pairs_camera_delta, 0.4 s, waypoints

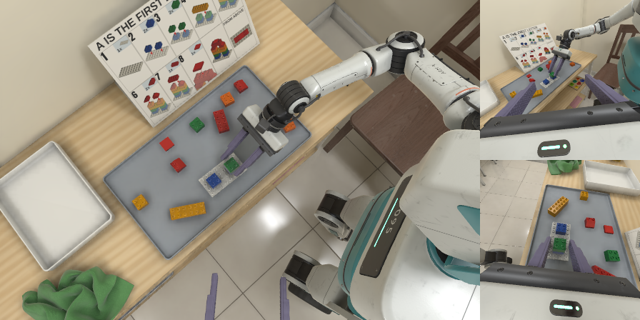R -21 10 998, -56 60 57, -64 -75 17, 46. L 18 251 749, 6 -79 60, 100 5 -3, 128. Camera 1029, 0 -23 -97

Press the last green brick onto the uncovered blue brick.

R: position x=-13 y=-21 z=-21 rotation rx=-0.5 ry=-0.6 rz=-0.3 | L: position x=+0 y=+0 z=+0
